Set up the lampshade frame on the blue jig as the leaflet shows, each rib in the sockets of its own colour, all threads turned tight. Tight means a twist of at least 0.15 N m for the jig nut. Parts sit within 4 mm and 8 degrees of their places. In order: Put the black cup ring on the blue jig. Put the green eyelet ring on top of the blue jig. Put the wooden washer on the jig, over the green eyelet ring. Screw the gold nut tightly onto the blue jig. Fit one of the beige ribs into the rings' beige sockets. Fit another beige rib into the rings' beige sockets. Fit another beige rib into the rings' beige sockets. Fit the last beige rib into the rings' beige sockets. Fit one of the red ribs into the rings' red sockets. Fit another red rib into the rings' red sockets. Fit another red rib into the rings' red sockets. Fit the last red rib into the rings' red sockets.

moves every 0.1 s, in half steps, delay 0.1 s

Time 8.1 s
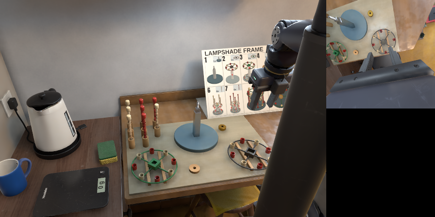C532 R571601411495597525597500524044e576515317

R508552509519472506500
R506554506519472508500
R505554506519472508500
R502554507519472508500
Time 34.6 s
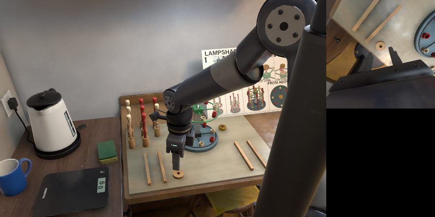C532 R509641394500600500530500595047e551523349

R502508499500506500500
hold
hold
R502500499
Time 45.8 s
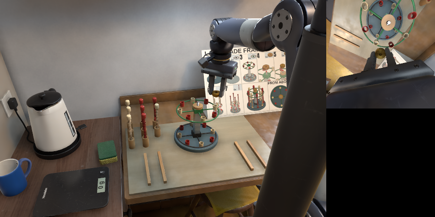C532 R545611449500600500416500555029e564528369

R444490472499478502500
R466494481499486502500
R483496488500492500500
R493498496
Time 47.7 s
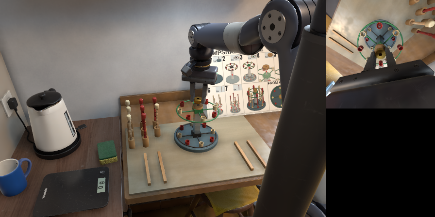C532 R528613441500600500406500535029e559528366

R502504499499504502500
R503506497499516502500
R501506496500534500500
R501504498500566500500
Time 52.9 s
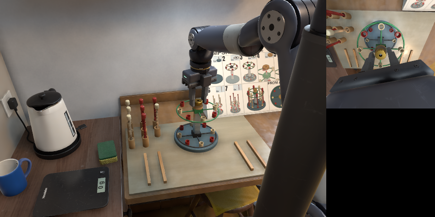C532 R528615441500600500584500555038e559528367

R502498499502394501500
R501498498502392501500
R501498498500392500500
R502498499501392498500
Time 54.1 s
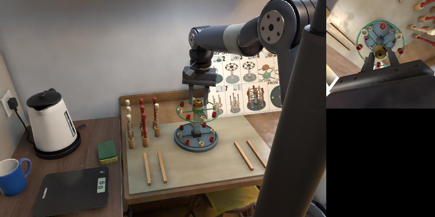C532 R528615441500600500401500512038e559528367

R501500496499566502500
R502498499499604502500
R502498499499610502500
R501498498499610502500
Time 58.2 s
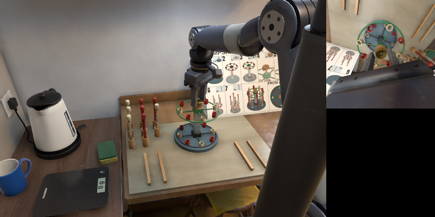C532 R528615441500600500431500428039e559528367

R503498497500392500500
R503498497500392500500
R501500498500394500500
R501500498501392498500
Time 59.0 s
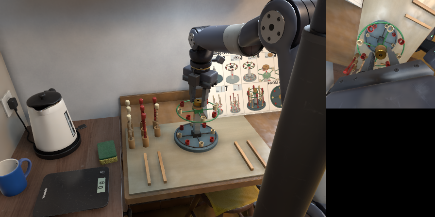C532 R528615441500600500574500433039e559528367

R501498498500394500500
R501500498500394500500
R502498499501392498500
R502498499501392498500
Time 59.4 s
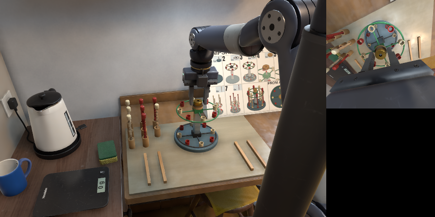C532 R528615441500600500598500518039e559528367

R501498498502392501500
R501498498502394501500
R502498499500392500500
R503498497501392498500
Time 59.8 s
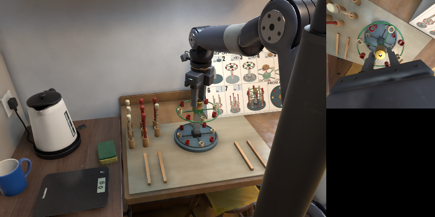C532 R528615441500600500555500583039e559528367

R502500499502392499500
R501498498502392501500
R502498499500392500500
R502498499501392498500
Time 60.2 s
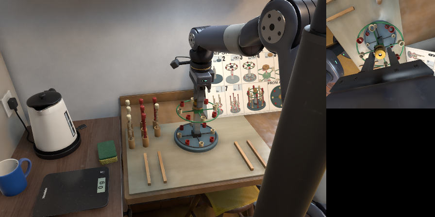C532 R528615441500600500477500597039e559528366

R502500499501392498500
R501498498500392500500
R502498499500394500500
R502498499502394501500
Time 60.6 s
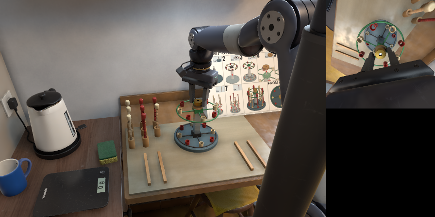C532 R528615441500600500419500558039e559528367

R502498499502408501461
R501498498500484500500
R501498498500564500500
R502500499500604500500
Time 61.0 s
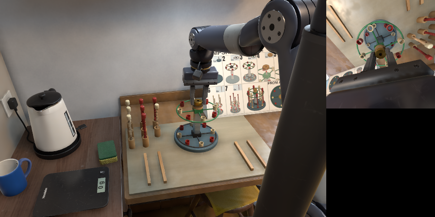C532 R528615441500600500400500495031e559528367

R502498499499612502500
R502498499499610502500
R502498499500612500500
R501498498500612500500
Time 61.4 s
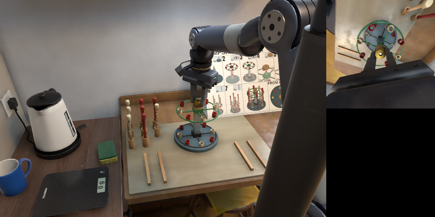C532 R528615441500600500430500572029e559528367

R501498498499612502500
R501498498499612502500
R500498500499610502500
R502498501499610502500
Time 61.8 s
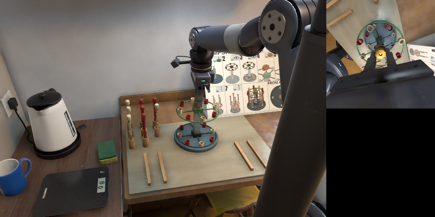C532 R528615441500600500507500600029e559528366

R502498501499612502500
R502498501499610502500
R502498501499612502500
R502498501499612502500
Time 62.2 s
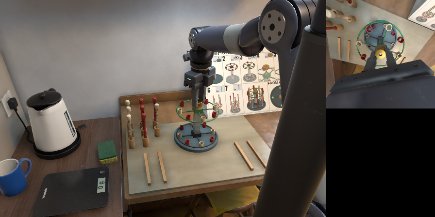C532 R528615441500600500571500570029e559528366

R502498501499610502500
R502498501499610502500
R502498501499610502500
R504498501499612502500
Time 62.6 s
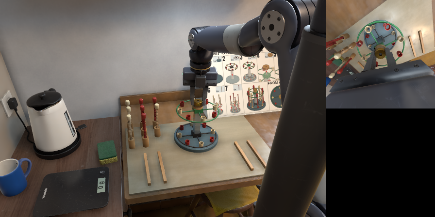C532 R528615441500600500599499484029e559528367

R504498501501612502500
R504498501502610501500
R504498501500610500500
R504498501500612500500
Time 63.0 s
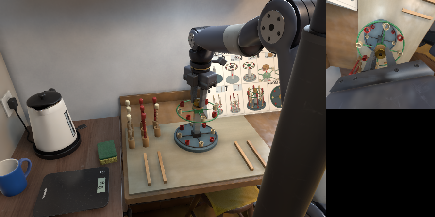C532 R528615441500600500563500422029e559528367

R504498501500610500500
R504498499500610500500
R504498499500610500500
R504496499500612500500
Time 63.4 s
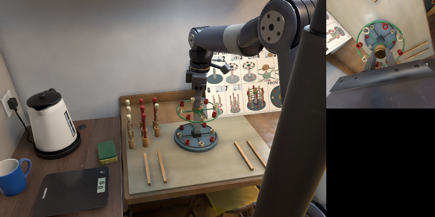C532 R528615441500600500476500403029e559528367

R504496499499604502500
R504496499499564502500
R504496499500522500500
hold
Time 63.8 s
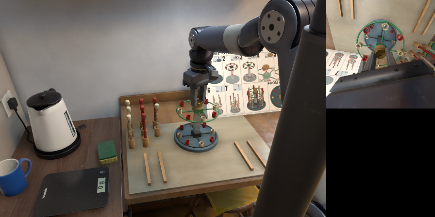C532 R528615441500600500419500441029e559528367

hold
R504498499500484500510
R504498499500462500509
R502500499500432500500
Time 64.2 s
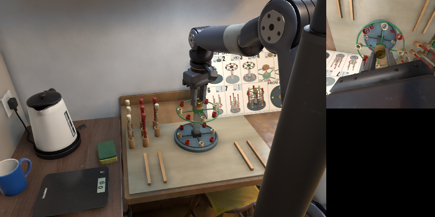C532 R528615441500600500420500439030e559528367

R501500496500406500500
R501498496501394498500
R502498499501392498500
R502498499500392500500
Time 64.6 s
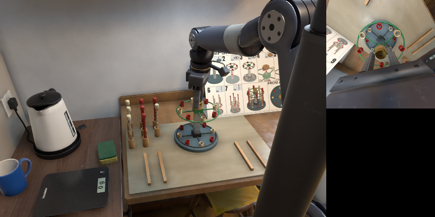C532 R528615441500600500472500404038e559528367

R502498499500392500500
R502498499502394501500
R501498498502392501500
R502498499500392500500
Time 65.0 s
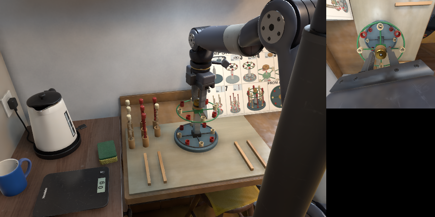C532 R528615441500600500550500414038e559528367

R502500499500392500500
R502500499500392500500
R501498498501392498500
R501498498502392499500
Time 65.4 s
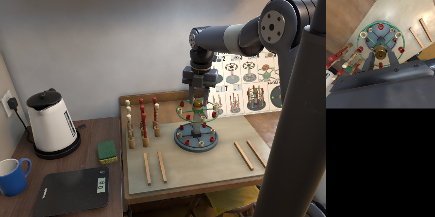C532 R528616441500600500595500468038e559528367

R502498499502392501500
R503498497500392500500
R502498499501392498500
R501498498501392498500
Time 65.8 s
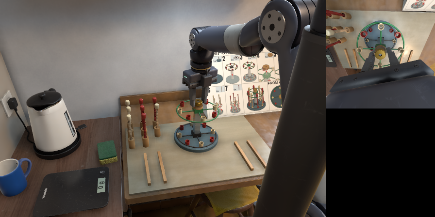C532 R528615441500600500584500555038e559528367

R501498498500392500500
R502500499500392500500
R502500499502392501500
R502498499502392501500
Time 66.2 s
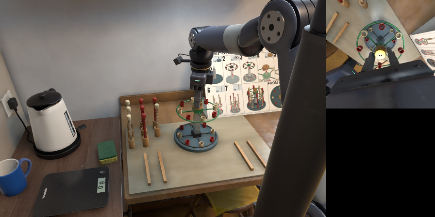C532 R528615441500600500518500598038e559528367

R502496499500392500500
R502498499501394498500
R501500498502392499500
R501498498502392501500
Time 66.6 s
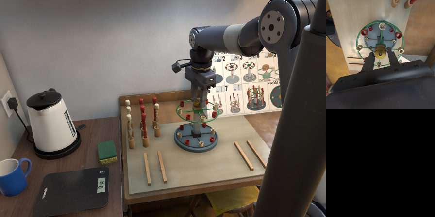C532 R528615441500600499449500586038e559528367

R502498499500392500500
R502498499500392500500
R501498498500406500462
R502498499500484500500
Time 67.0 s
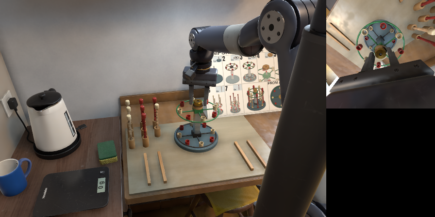C532 R528615441500600500402500522038e559528367

R502500499500566500500
R502500499500604500500
R502500499500612500500
R502498499500610500500
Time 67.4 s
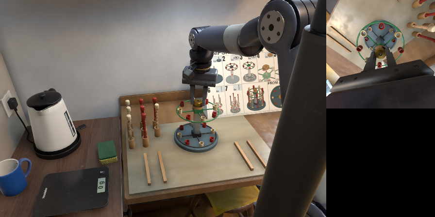C532 R528615441500600500408500538029e559528367

R502498499500610500500
R501498498500610500500
R501498498499610502500
R501498498499612502500
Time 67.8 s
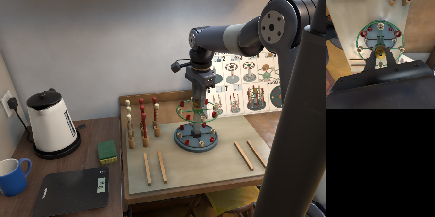C532 R528615441500600500465500594029e559528367

R500498500499612502500
R502498501499610502500
R502498501499610502500
R502498501499612502500
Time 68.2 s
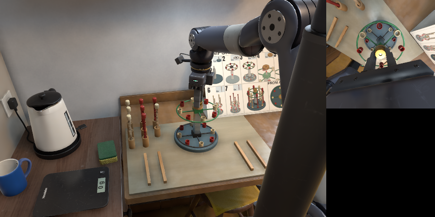C532 R528615441500600500537500593029e559528366

R502498501499612502500
R502498501499610502500
R502498501499610502500
R502498501499610502500
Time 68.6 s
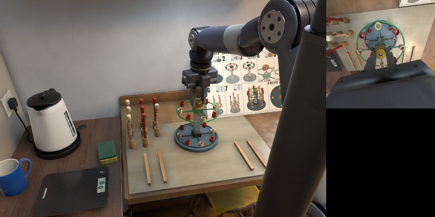C532 R528616441500600500594499535029e559528366

R502498501499610502500
R504498501499612502500
R504498501501610502500
R504498501502612501500
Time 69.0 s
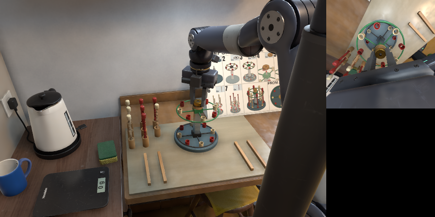C532 R528616441500600499589499455029e559528367

R504498501500612500500
R504498501500610500500
R504498501500612500500
R504498499500612500500
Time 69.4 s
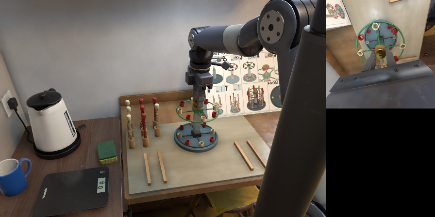C532 R528616441500600500516500401029e559528367

R504498499500612500500
R504498499499610502500
R504498499499604502500
R504496499500566500500
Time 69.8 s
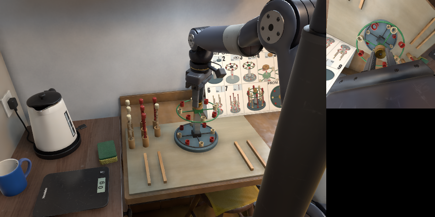C532 R528616441500600500438500421029e559528367

hold
R504496499500504500500
hold
hold
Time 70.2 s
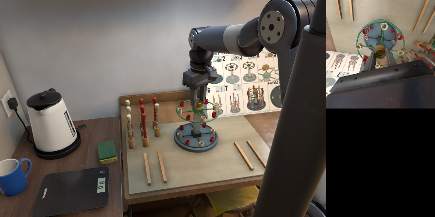C532 R528616441500600500418500443029e559528367

R504498499500482500510
R504498499500462500509
R503500497500432500500
R501500496500406500500
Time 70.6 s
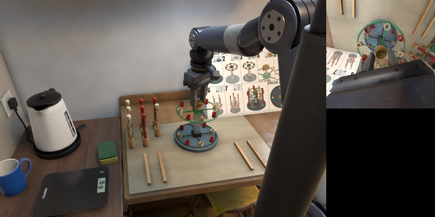C532 R528616441500600500426500433038e559528367

R501498498501394498500
R502498499501392498500
R502500499500392500500
R502498499500390500500
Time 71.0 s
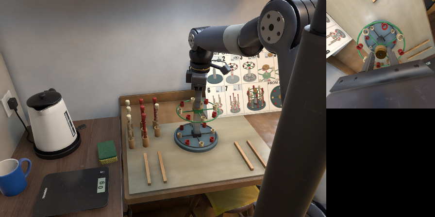C532 R528616441501600500491500400038e559528367

R501498498500392500500
R501498498502392501500
R502498499502392501500
R502498499500392500500
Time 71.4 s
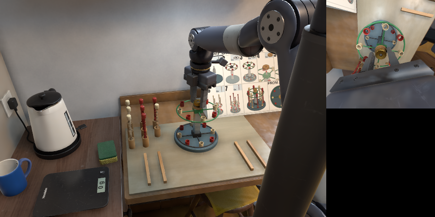C532 R528616441500600500567500426038e559528367

R502500499500394500500
R502500499500392500500
R503498497501392498500
R501498498502392499500
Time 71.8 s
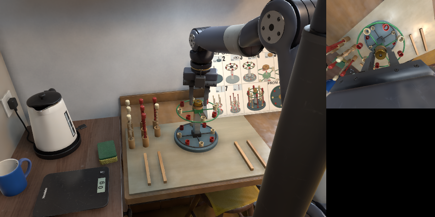C532 R528616441500600500600500498038e559528367

R501498498502392501500
R501498498500392500500
R502498499501392498500
R502498499501392498500
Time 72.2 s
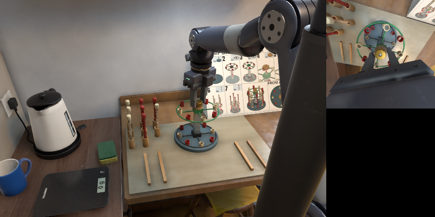C532 R528616441500600500577500563038e559528367

R502498499500392500500
R501498498500392500500
R501498498502394501500
R502498499502394501500
